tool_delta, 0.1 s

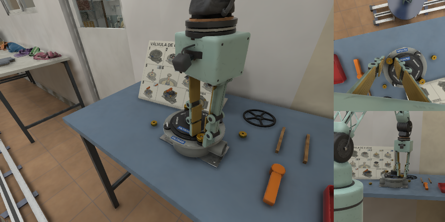R 76 285 330, 0 100 0, -53 0 84, 39. Base. Camera 406, -3 54 84, 100 6 0

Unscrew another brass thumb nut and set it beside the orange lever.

R500500500500500500473 B500500500
